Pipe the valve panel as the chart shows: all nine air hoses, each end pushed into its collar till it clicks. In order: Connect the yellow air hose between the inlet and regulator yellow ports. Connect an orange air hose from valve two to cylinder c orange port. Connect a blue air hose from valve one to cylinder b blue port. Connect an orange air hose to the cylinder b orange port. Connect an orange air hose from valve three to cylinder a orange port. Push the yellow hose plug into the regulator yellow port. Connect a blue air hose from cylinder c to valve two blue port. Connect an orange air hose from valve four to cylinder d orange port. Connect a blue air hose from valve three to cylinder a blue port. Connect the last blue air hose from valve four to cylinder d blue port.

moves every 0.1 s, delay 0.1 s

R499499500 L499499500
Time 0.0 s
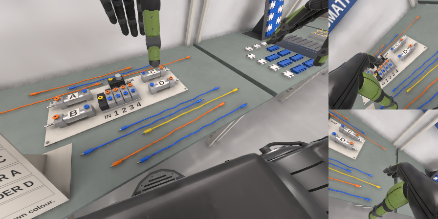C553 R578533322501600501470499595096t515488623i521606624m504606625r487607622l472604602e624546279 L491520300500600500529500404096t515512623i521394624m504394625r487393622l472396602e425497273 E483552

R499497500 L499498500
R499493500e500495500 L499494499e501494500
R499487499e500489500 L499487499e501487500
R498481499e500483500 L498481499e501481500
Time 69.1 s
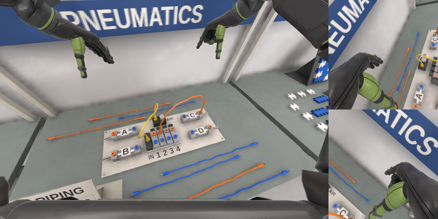C550 R545552374487599494450499587071t515488623i515604624m507543574r490540566l479539559e599531296 L441551341506599490460493409096t515512623i521395624m504393626r487393622l472396602e377536276 E500550

hold
hold
hold
hold
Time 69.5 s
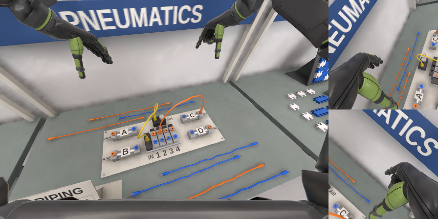C550 R545551373488599494450499587071t515488623i515604624m507543574r490540566l479539559e600531296 L440551340507599490460494408096t515512623i521395624m504393626r487393622l472396602e378536276 E500550

hold
hold
hold
hold
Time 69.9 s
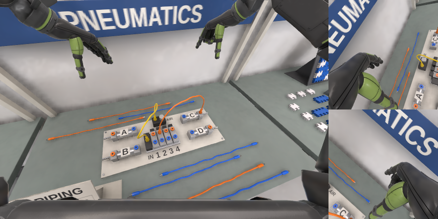C550 R545551374487599494450499587071t515488623i515604624m507543574r490540566l479539559e600531296 L440551340507599490460493408096t515512623i521395624m504393626r487393622l472396602e378536276 E500550

Lm500502500
Li498500500m500519498r500511501l500502501
Li496500500m500548484r501543494l501520506
Li495500500m501557459r502564467l505554497
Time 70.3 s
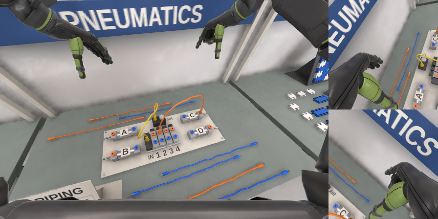C550 R545551374487599494450499587071t515488623i515604624m507543574r490540566l479539559e600531296 L440551340507599490460494408096t515512623i520394624m504406625r487400622l472397603e378536276 E500550

Li496500500m502540453r502551447l507562469
Lr502523457l506542455
Lm501503487r501504479l502513464
Lm500501496r501500496l500499483
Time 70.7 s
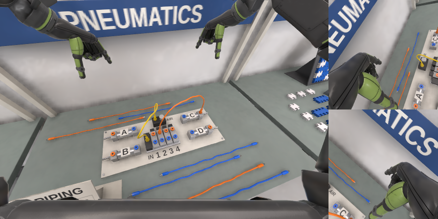C550 R545551374487599494450499587071t515488623i515604624m507543574r490540566l479539559e600531296 L440551340507599490460494408072t515512623i515394624m506456576r490460571l479462566e378536276 E500550

Rt500503501i500499500 Lt500498501i500501501r500500495l500499494
R500501501501500498500t500514501i500488501 L500501501501499502500t500484501i500511502m500500499l500499497
R501505504502501495500i500488501 L498505504502496504500t500484500i500511501
R501511507503501492500t500511500i500491499 L497512507502494507500t500487501i500512501l500500499
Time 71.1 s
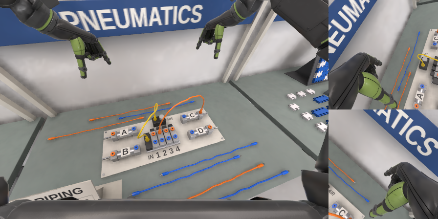C550 R545552375491599495450499587054t515499625i515593626m507543574r490540566l479539559e599531296 L439552341504600492463494407057t515502624i515404627m506456575r490460567l479461560e378536276 E500550

R501518510504501489500t500508496i500491490 L496518510503492510500i500506498
R500525512505502487500t500511489i500489484 L495524512503490513500i500509490
R501531514506502485500t501512483i501490484 L494530513503489514500t500501497i500511484
R502537514506502484500t501509486i502491491 L494537514503488515500t501497494i501510484
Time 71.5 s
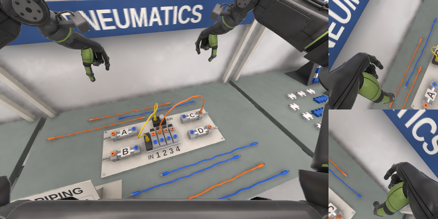C550 R546561380506600501453502588036t515511618i515580614m507543574r490540566l479539559e597531298 L437561346490599494475492403045t515496625i515416621m506456574r490460567l479461560e380536278 E500550

R501542513505502484500t501510492i502490497e488507510 L495542513502488515500t500492487i501509491
R501547512505501485500t501510497i501490499e488509510 L495546512501489515500t500490484i501510497e513505519
R501550511505501485500t501512499i501489500e488513511 L495550511500490514500t500490487i501511499e515508520
R501553510505501487500i501495500e487517512 L496552510500490513500t501490493i501511500e517512522
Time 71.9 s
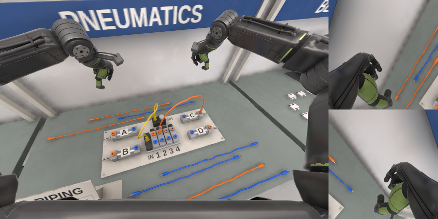C550 R547580386529595507456507589018t517523607i517569608m507543574r490540566l479539559e593534302 L434580352470595492494490401028t516486611i517429608m506456574r490460567l479461560e384538285 E500550

R501554508505501488500i501496500e486519512 L497553509500491512500t502491498i501505500e517517522
R502554506504501489500t500503500e486522511 L497553507500492511500t502489499i501504500e517519521
R501553505503500490500t500499498i501493497m500500499r500500499l500500499e485524511 L498553505499493509500e519521520
R501553504503500492500t501500500i500499500m499500500r499500500l500499500e484526511 L498553504499494508500t500493500e519522518
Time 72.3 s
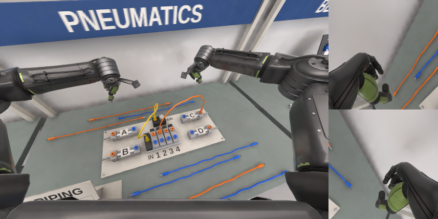C550 R548606390547587512459510591008t517530606i518562607m507543574r490540566l479539559e586544307 L431606356454588485510489401011t518472607i518437608m506457574r490460567l479461560e393547296 E500550

R501554502503500493500t501504498i501494498m500500499r500500499l500500499e483527509 L498554503499495507500t500499498i501507497m500500499r500499498l500500499e518525518
R501550501502501494500t501513495i501490495m500500497r500500497l500500498 L499550502500496506500t500499500i499500500m500500499r500499500l501500500e518524515
R500545500502500495500t499501501i499502501m500500501r501500500l500500501 L500545501500496504500t500499499i500503499r500500499
R501537499501500497500t499497502r500500501 L500536500500497503500t501490496i501507496m500500498r500500498l500499498
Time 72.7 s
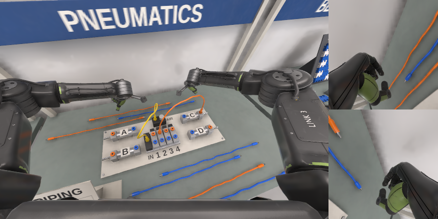C550 R549627392556582514460511591000t518538603i519554604m506543572r490540564l479539558e579555310 L430627358448583481518489402007t518470606i518439607m506457574r490460566l479461559e400556302 E500550

R501528499501500498500m500500502 L500527499t500499500i500498500m500500501r500501500l500500501
R500517499 L501517498500500501500i499496502r500500501l500500501
Ri500501500
R501499499 L500500499
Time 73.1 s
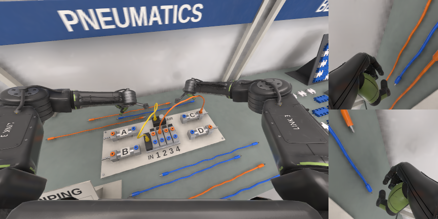C550 R549636392557581514461512591006t517532606i518562608m506543574r490540566l479539560e577560311 L430635357446582480520489403006t518468606i518438608m506457574r490460566l479461560e403561303 E500550

Li500499500
hold
hold
R500507499500503500500 L501507498500497500500
R499515498500506500500 L502515498500494500500
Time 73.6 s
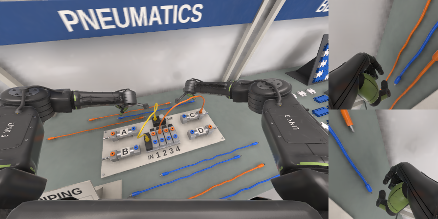C550 R549636392557581514461511591006t517532606i518562608m506543574r490540566l479539560e576561311 L430636358447582480520489403006t518468606i518437608m506457574r490460566l479461560e403562303 E500550

R498523498500507500500 L502522498500493500500
R498524498500506500500e481516502 L502525498501493500500
R499523498500504500500 L502523497
R500517499 L501517498
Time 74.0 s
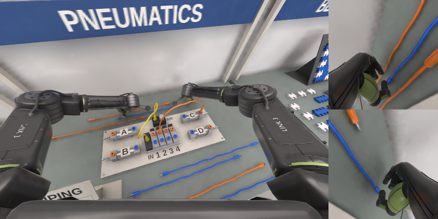C550 R548647391558581508470512595006t517532606i518562608m506543574r490540566l479539560e570568312 L431646357449582475530489405007t518468606i518437608m506457574r490460566l479461560e408569305 E500550

R500510498 L500510498500500500500
hold
hold
hold
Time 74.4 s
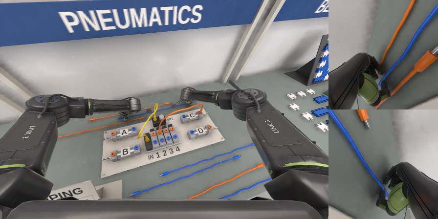C550 R548650392558581508471511595006t517532606i518563607m506543574r490540566l479539560e569570312 L431650357449582475530490405007t518468606i518437608m506457574r490460566l479461560e408570305 E500550

L500501499
Ri500501501 L500500498
hold
Li500500501
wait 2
Rt500505500i500496501 Lt500495500i501505500
hold
Ri500495500 Li501506499
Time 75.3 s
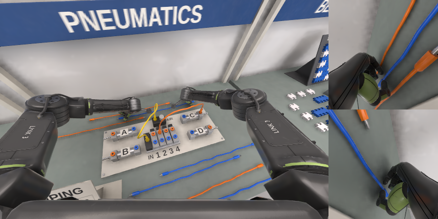C550 R548650392558581509470511595002t517535606i518560608m506543574r490540566l479539560e569570312 L431649357449582475530490405003t518465606i518439609m506457574r490460566l479461560e408570305 E500550

Ri500495500 Li501506499
Ri501495500 Li501506499
Rt500496500i500495500 Lt500504500i501506499
Ri501495500 Li501506499
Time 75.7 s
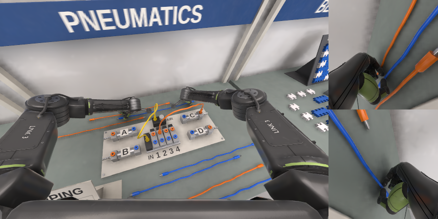C550 R548650392558581509470511595000t517536606i519555608m506543574r490540566l479539560e569570312 L431649357449582475530490405000t518464606i518443608m506457574r490460566l479461560e408570305 E500550

Ri501495499 Li501506499
Ri501496499
Ri500496499 Li501505499
Rt501504499i500497499l500500499 Li501505499
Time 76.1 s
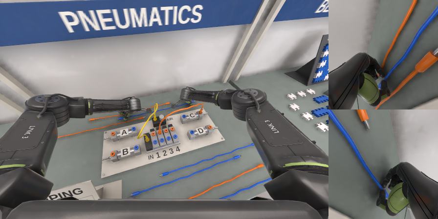C550 R548650392558581508470511595000t517532606i520550607m506543574r490540566l479539560e569570312 L431649357449582475530490405001t518467606i519446608m506457574r490460566l479461560e408570305 E500550

Rt502514494i502489493m500500498r500500498l500500498 Li501505499
Rt503522487i504482486m500500497r500500497l501500497 Li501505498
Rt503524485i505479483m500500497 Lt500498499i500503498
Rt503524484i505479482m500500497r500500497l501501497 Lt501490496i502509494m500500498r500500498l500500498
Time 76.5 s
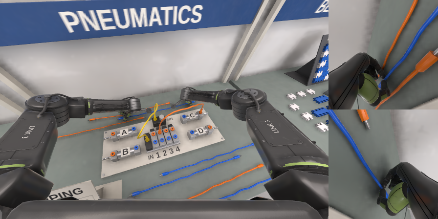C550 R548650392558581508470511595000t517535606i520550607m507543571r490540563l479539557e569570312 L431649357449582475530490405000t518467606i519450607m506457574r490460566l479461560e408570305 E500550

Rm500500497r500500497 Lt500496500i500503499m500499500r500500499l500500499
Rt504525483m500500497l500500498 Lt500500501i500501500
Ri506478481m500500497r500500497l500500498 Lt501490496i502510494m500500499r500500499
Rm500500497l500500498 L500501498t502482489i504517487m500500497r500500497l500500498
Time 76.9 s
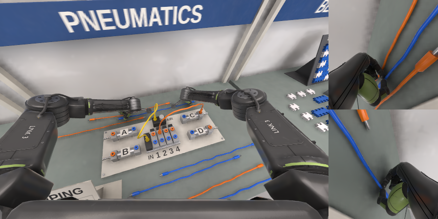C550 R548650392558581508470511595000t517535607i519550608m507543568r490540560l479540555e569570312 L431649357449582475530490405000t518465606i519450608m506456574r490460565l479461559e408570305 E500550

Rm500500497r500501497l500501498 Lt503476484i505521481l501500497
Rt504525482m500500497l500501498 Li505521481m500500497r500500497
R501500498 Lm500500497r500500497l501499498
R501499498m500501498r499501498l500501498 L500499498500500499500i506522481m500500497l501499498
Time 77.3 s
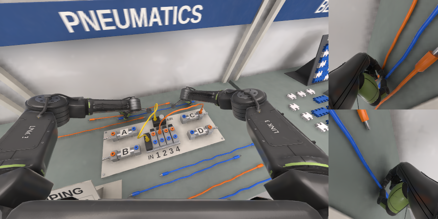C550 R548650392558581508470511595000t517535607i519550608m507543565r490541558l478541552e569570312 L431649357449582475530490405000t517464606i519450608m506456570r490460562l479461556e408570305 E500550

R501495498500500502500 L500495498500500498500t504476483m500500497r500500497l500500498
R500486498499501504500i506478480m500501499r500501499 L501488498501500496500i506522480m500500497l500500498
R500476498498501507500t503524484i505480482m500501499r500502499 L502477499502499493500t504475482i506522479m500500497r500499497l500500498e488487496
R498465497498501511500t502520488i504483486m500501498l500501499 L503465499504499489500m500500497l500499498e482480493
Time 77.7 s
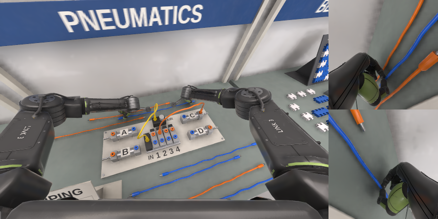C551 R548646391553584507471511595000t517535607i519550608m507545563r490542556l478541551e573567311 L432645357454586476530490405000t517464607i519450608m507456566r490460558l479460553e405567303 E500550

R496456496497501514500t502515492i503486490r500501499 L504456499505499487500m500500497e476477488
R495449495496502516500i503487490r500501499 L506450499506499485500m500499498r499499499l500499499e475479485
R494447494495502518500 L507447499506500483500l500499499e475480482
R492446493495502518500t502516491i503486489m500500501l500500501 L508446498506500482500r500498499e477480482
